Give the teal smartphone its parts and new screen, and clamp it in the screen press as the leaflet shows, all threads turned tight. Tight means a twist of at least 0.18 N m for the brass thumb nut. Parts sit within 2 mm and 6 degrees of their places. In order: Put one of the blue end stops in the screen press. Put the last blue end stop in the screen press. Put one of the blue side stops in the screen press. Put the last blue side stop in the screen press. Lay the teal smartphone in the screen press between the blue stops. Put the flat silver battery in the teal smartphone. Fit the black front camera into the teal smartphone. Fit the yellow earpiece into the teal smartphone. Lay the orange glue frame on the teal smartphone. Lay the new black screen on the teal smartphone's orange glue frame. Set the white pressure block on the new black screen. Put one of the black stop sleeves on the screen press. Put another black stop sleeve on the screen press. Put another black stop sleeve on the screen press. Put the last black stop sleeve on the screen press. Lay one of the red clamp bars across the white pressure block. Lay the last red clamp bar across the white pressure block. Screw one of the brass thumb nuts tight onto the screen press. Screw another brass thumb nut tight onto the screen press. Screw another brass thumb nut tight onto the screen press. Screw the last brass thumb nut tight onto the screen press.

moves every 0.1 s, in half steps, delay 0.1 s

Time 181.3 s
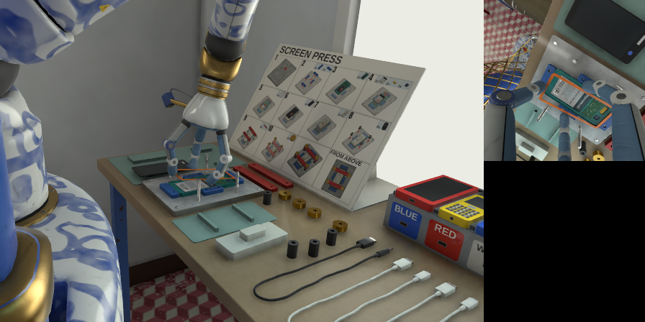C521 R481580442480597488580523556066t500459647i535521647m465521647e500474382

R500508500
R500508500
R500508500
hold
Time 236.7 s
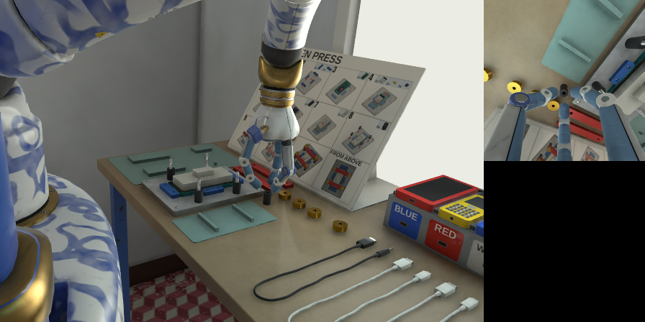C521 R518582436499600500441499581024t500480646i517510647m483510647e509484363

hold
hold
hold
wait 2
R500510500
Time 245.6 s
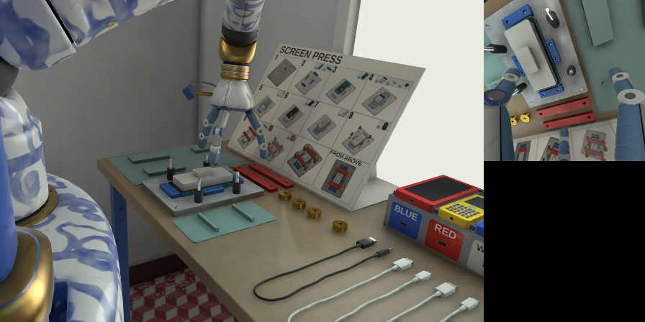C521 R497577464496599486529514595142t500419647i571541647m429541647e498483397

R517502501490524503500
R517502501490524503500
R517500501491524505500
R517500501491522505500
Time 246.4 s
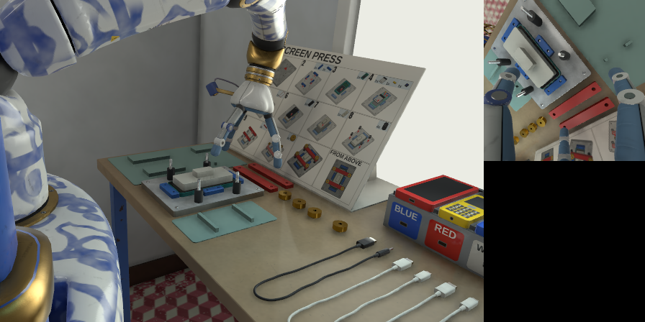C521 R505578464482596477559530575142t500418647i571541647m429541647e498492403

R521502502492522507500
R521502500494524506500
R523502499494524506500
R523504501494520506500
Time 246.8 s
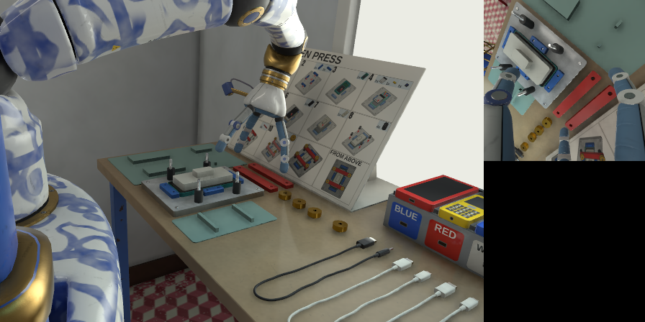C521 R509578464473593476569537562142t500418647i571541647m429541647e498498405

R523508501495516506500
R517510501497512505500
R508512500
R504512499
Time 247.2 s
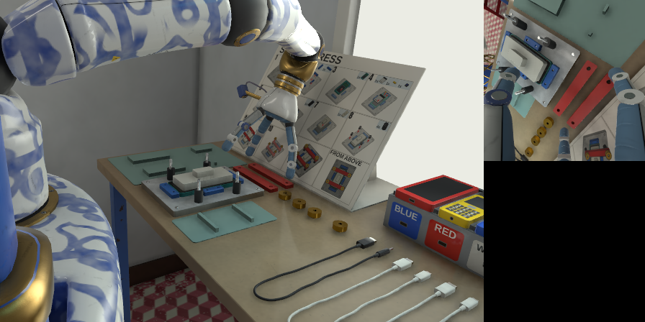C521 R513580464466591476574542553142t500418647i571541647m429541647e498505408

R502508499
R500504500
hold
hold
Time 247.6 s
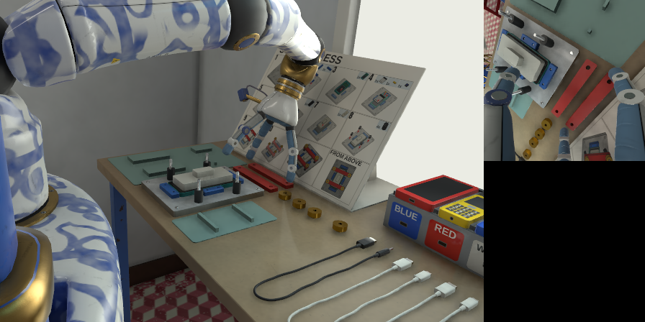C521 R513582464466591476574541553142t500418647i571541647m429541647e498506409

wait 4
Rt500495497i503502498m497502498
hold
Rt500495497i504502498m497502498
Rt500496498i504502498m496502498
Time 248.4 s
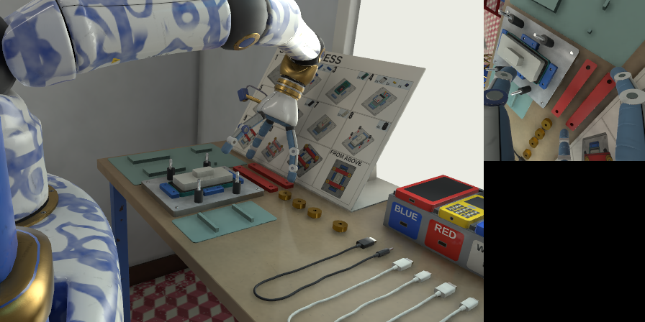C521 R513581464466591476574541553142t500413644i573542645m426542645e498506409

Ri504502498m496502498
Rt500498499i503502498m497502498
Rt500498499i503502498m498502498
Rt500498499m498502498
Ri502501498m497501498
Rm498501499
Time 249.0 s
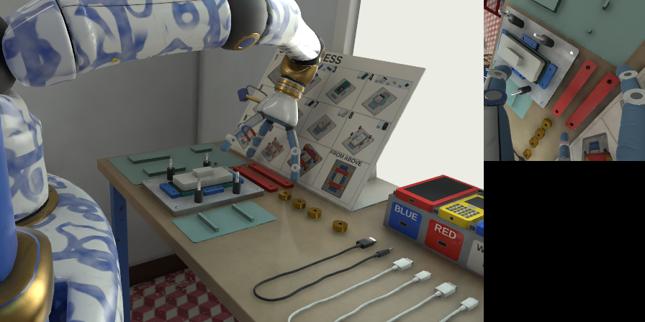C521 R513581464466591476574541553142t500408642i579546642m421546642e498506409

Rt500499499i501501499
Ri500500501
R500502500t500499500i501500500
R500510500t500500501
R499520498498502499500
R499522498t500501500
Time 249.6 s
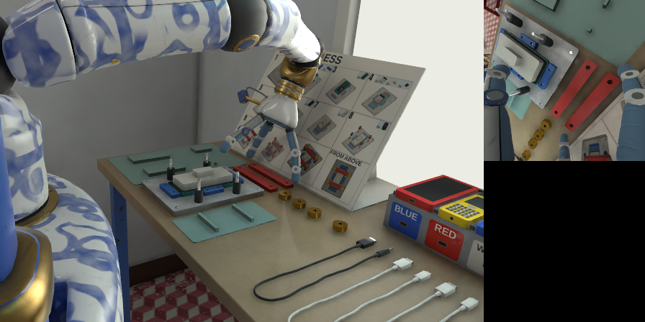C521 R513583464466591476574541553142t500407641i580546642m420546641e498507409

R498520501500500500500
hold
hold
hold
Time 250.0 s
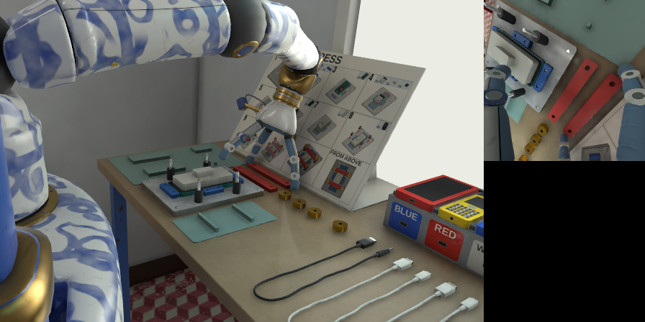C521 R513586464467591475575541552142t500408641i580546641m420546641e498509409

Ri491495504
R500500500i492496504m510494505
Ri492496503m509495504
Ri489495504
Ri487495505m506498503
Ri486496505
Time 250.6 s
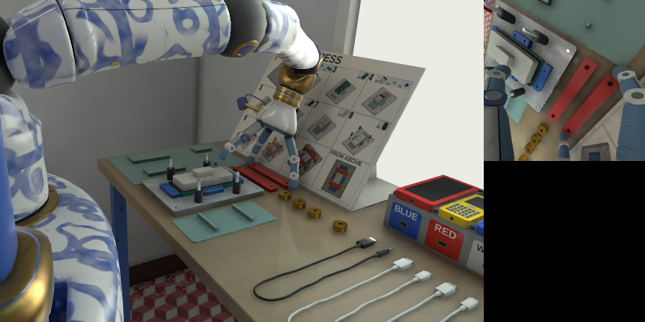C521 R513586464467591476575541552142t500408641i575542644m422543643e498509409

Ri485497505
Rm507498503
Ri487498504m508498504
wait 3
R499500498
R499496498
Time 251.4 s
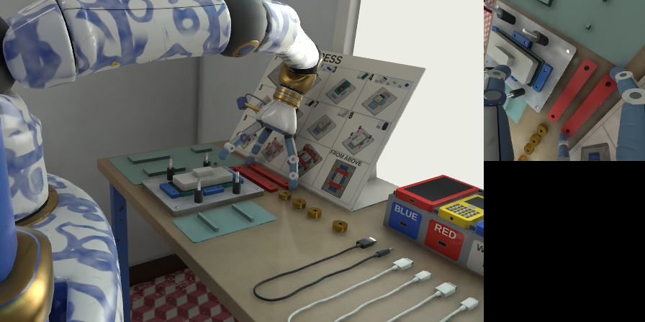C521 R513586464467591476575541553142t500408641i573541645m421543643e498509409

R501490498
R500478500
R498466499
R489450493
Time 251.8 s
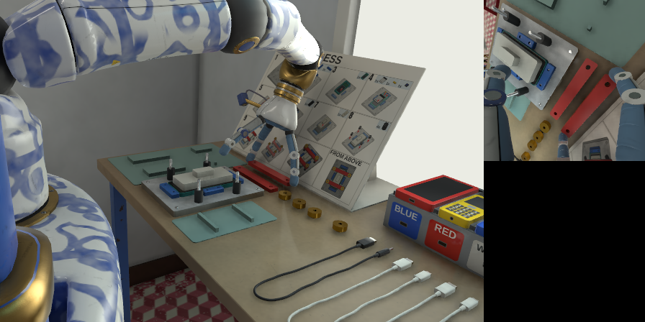C521 R513583464466591476574541552142t500408641i572541645m420543643e498507409

R479438486
R458446471
R438462456
R425478446
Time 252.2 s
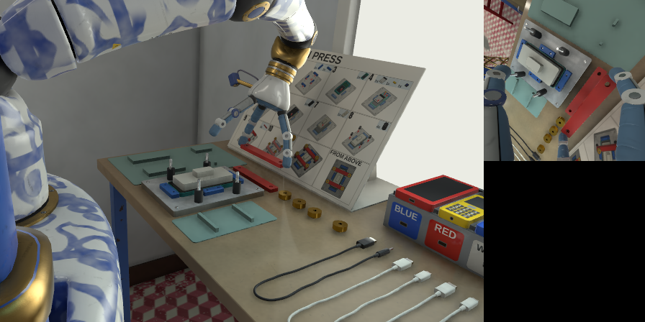C521 R506572460467591476575541552142t500408641i572541645m420543643e500496402

R420488445
R420492443
R420492443
R420492445e488446460
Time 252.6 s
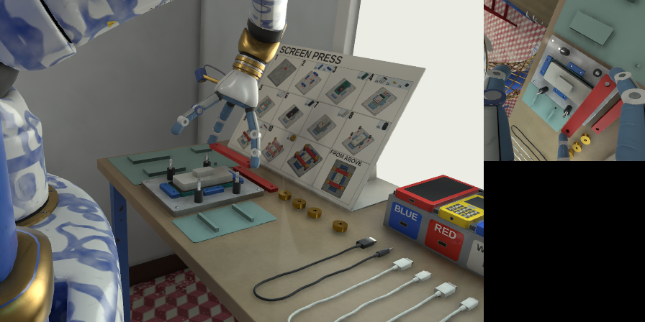C521 R489569448467591476575541552142t500408641i572541645m420543643e501482389

R423492446
R428494451
R438498456
R460508472
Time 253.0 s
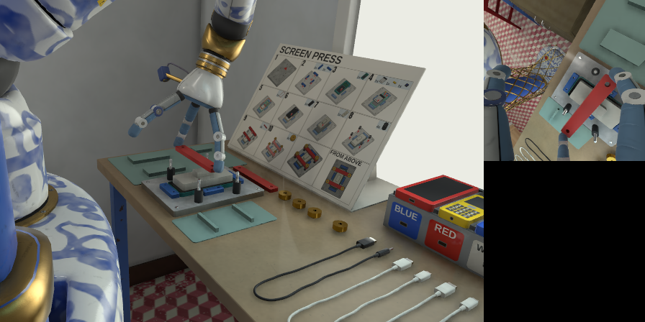C521 R473568437466591476575541552142t500408641i572541645m420543643e498471381

R482516489
R495512497
hold
R500500500
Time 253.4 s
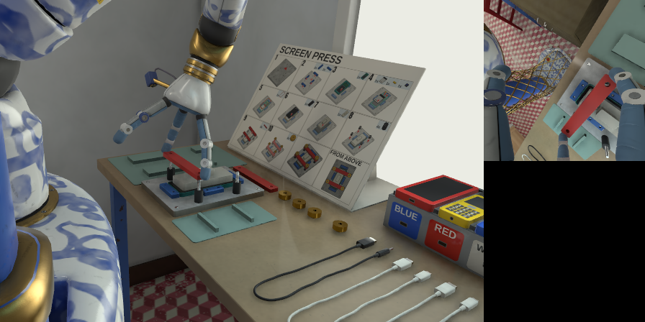C521 R469570434466591476574542552142t500408641i572541646m420543643e498470380

hold
hold
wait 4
R499502504501500498500
R498506507505502494500
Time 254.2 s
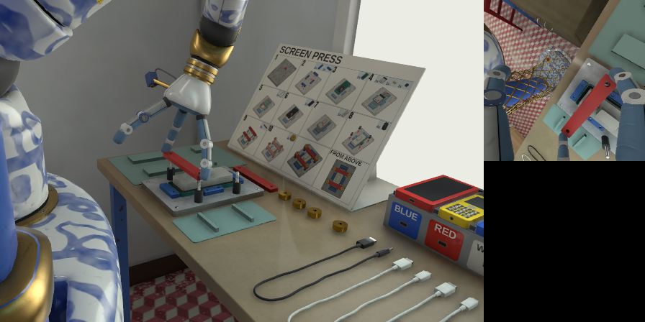C521 R470570434466591476574542552142t500408641i572541646m420543643e498470380

R497508505
R499510502
R501518502
R500522500
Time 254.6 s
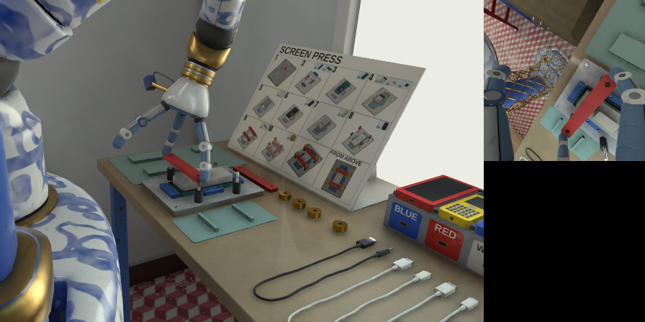C521 R469573435467592478576539552142t500408641i572541646m420543643e498470381

R499520498
R500516500
R500510500
hold
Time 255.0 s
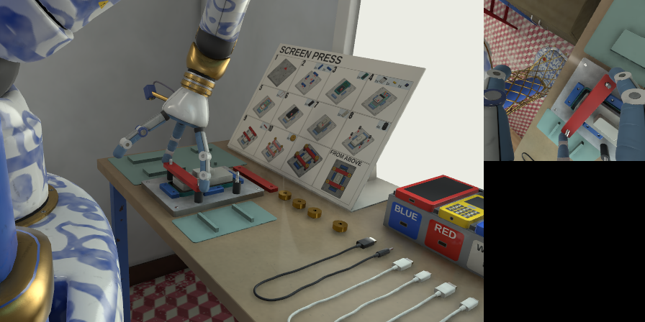C521 R469577435467592478576539552142t500408641i572541646m420543643e499472382

hold
hold
Ri506504497m499501499
Ri512507493m498501498
Ri512507493m497502498
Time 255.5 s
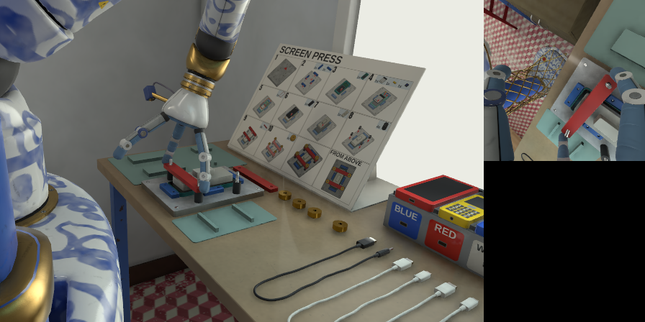C521 R469577435467592478576539553142t500408641i574542644m420543642e499473382

Ri510505494m498501499
Ri501501499m500501500
Ri497499502m502501501
hold
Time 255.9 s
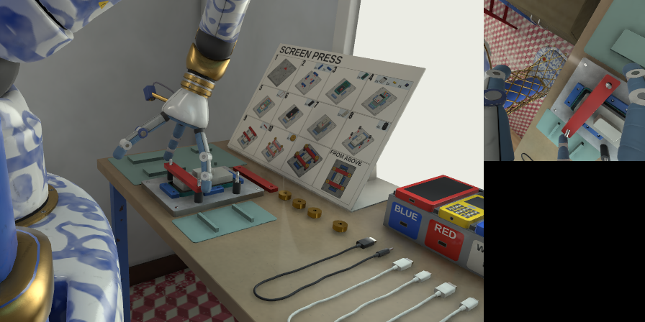C521 R469577435467592478576539553142t500408641i584548639m418545641e499473382

Ri497499502
hold
hold
R503484503
R511470507
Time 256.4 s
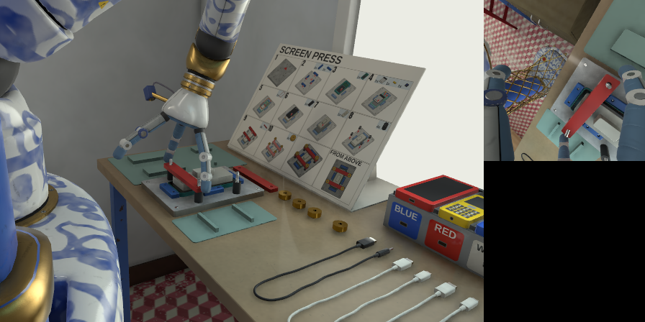C521 R469577435467592478576539553142t500408641i580547641m419546641e499473382

R536476522
R562492540499500502500m501501500
R577508552
R582516556
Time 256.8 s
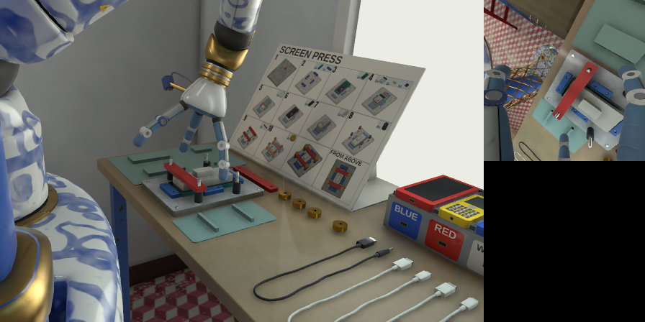C521 R479573441466592478575540552142t500408641i580547641m420546642e500474383

R585518558498498501500
R584518556
R577518552
R566520545500500500500
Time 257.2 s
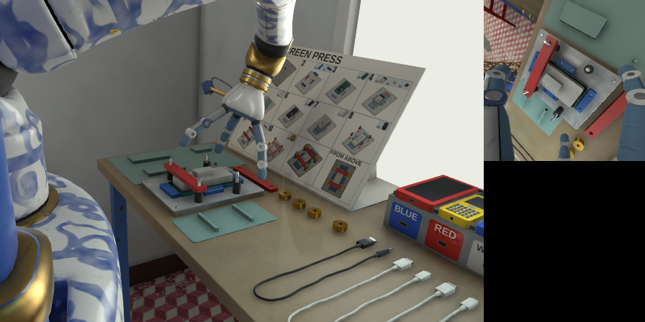C521 R497577453466591476574542552142t500408641i580547641m420546642e502487393

R542524529
R519524513
R505514503
hold
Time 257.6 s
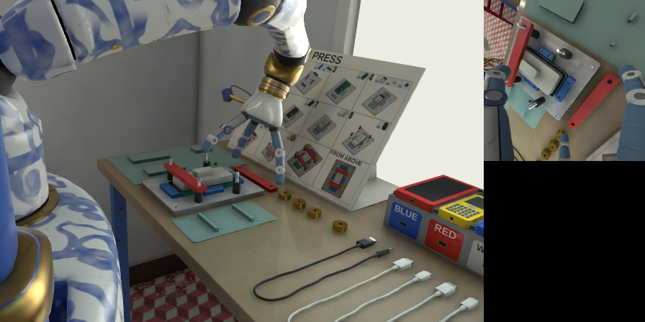C521 R504581458465591476574542552142t500408641i580547641m420546641e502497400

hold
hold
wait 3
R499510498
R501522496
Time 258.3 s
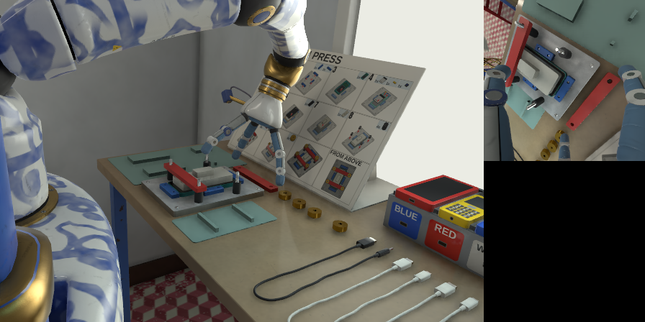C521 R505581458466591476574542552142t500408641i580547641m420546641e502497400

R501524498499500498500
R502518499
R500510500
hold
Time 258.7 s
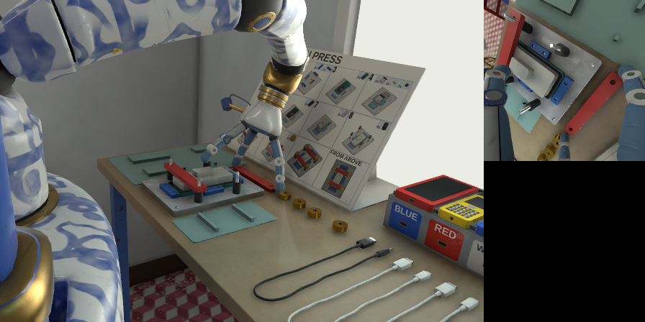C521 R505586458467591476575541552142t500408641i580547641m420546641e502499400

Ri500500501
Ri499499502
Ri501500500m506496503
Ri495497503m507495504
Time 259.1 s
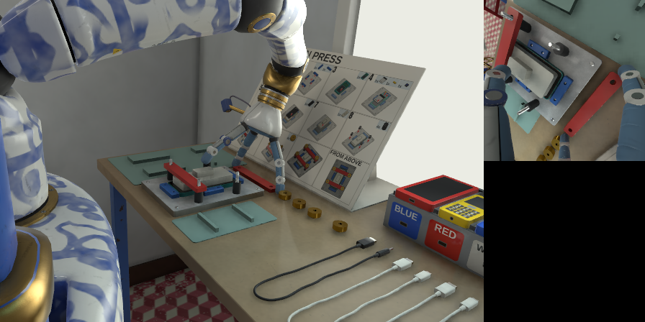C521 R505586458467591476575541552142t500408641i580546642m420547641e502499400

Rm510494505
Rm512493505
Ri496498501m513494505
Ri496498502m514496505
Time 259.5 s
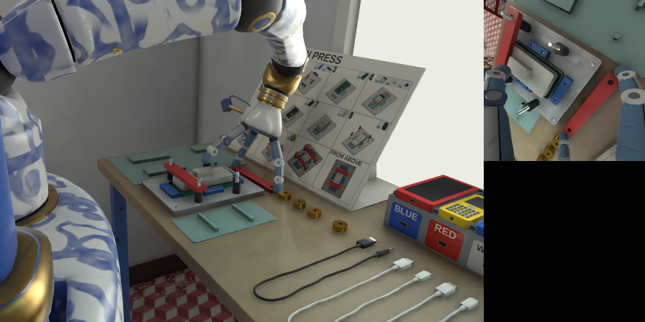C521 R505586458467591476575541552142t500408641i578544643m424542644e502499400

Rm515497505
Rm515499504
Ri494499503m514499504
hold
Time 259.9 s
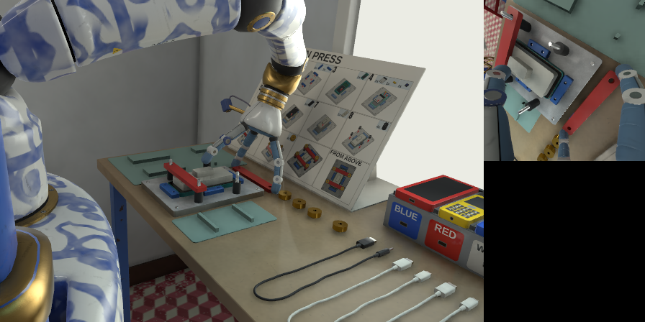C521 R505586458468591476575541552142t500408641i580544643m427541645e502499400

Ri492498503
hold
hold
hold
R498500501
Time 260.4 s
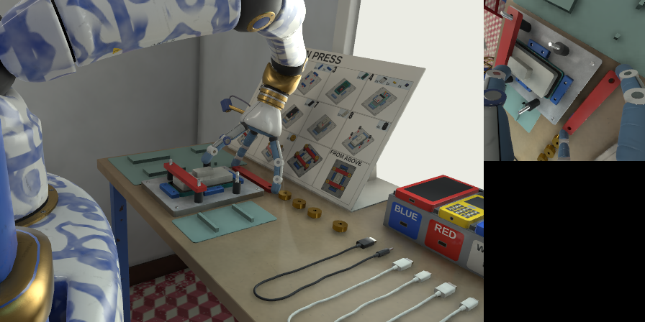C521 R505586458468591475575541552142t500408641i579543642m427541645e502499400

R498496501
R500492500
R499482498i492498504m511499503
R495470497
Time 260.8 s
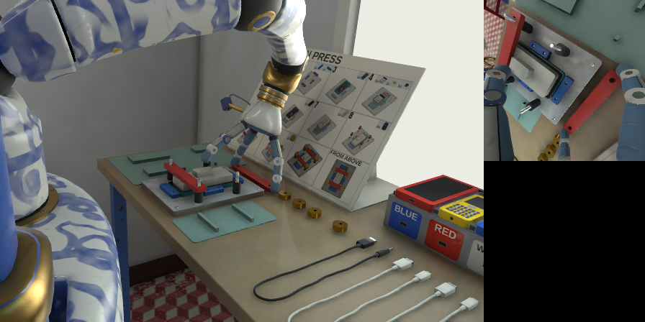C521 R505585458467591476575541552142t500408641i580543642m429541646e502499400

R479458487
R463450476
R447448464
R440454460
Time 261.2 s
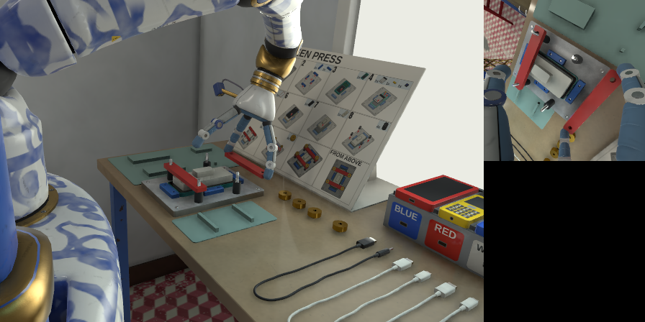C521 R499576454467591476575541552142t500408641i581544642m429541646e502491396

R442464461
R451474469
R469492480
R487508491
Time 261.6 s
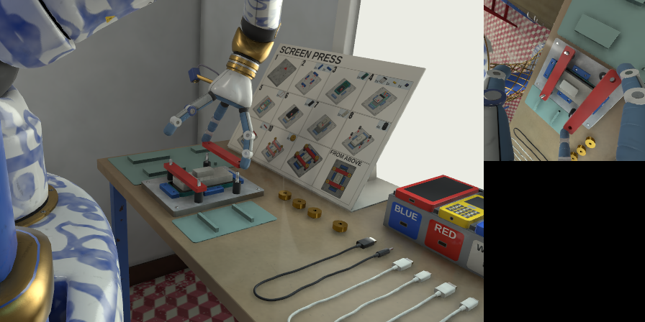C521 R488569447467591477575541552142t500408641i581544642m429541646e501480387

R497510497
hold
hold
hold
hold
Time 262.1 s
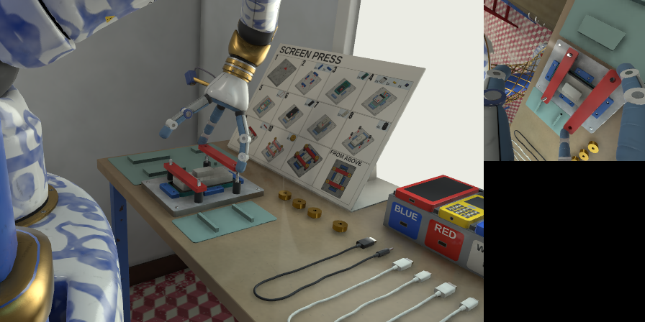C521 R487571446466591476575541552142t500408641i581544642m429541646e501480387

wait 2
R501502502501500496500
R501506502500500494500
R501508502501500496500
R501510502
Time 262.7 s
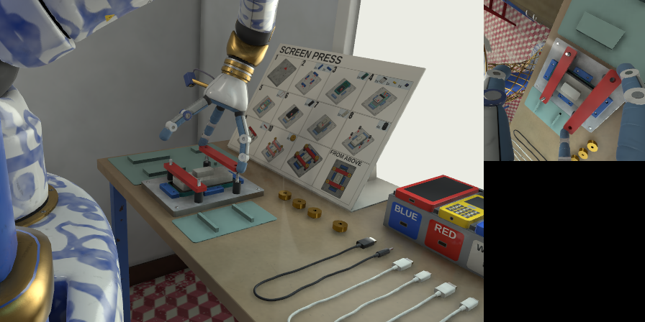C521 R487572446469592476576539552142t500408641i581544642m429541646e501479387

R500516500
R500524500
R499526498
R499522498
